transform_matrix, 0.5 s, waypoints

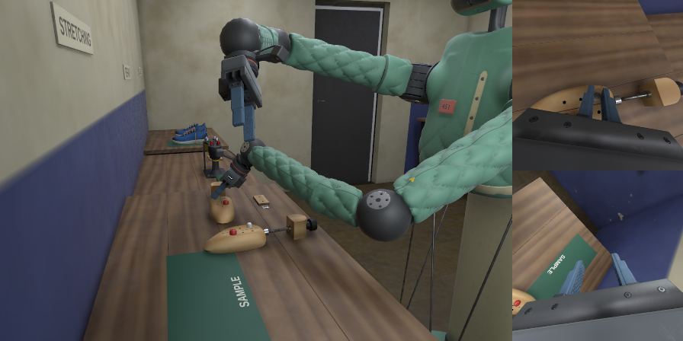R 866 171 369, 17 60 -78, 51 62 59, 50. L 813 -361 61, 57 -33 -76, -50 -86 0, 14. Base. Camera 1052 786 460, -31 -91 -26, -95 32 -1
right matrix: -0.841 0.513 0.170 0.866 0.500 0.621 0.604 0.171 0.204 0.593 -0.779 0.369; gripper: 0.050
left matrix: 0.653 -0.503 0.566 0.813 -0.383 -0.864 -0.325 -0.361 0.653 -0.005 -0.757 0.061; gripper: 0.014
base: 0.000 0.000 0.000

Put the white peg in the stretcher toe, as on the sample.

right matrix: -0.841 0.513 0.169 0.867 0.500 0.620 0.604 0.170 0.205 0.593 -0.779 0.369
left matrix: 0.660 -0.503 0.558 0.814 -0.388 -0.864 -0.320 -0.362 0.643 -0.005 -0.766 0.058; gripper: 0.000
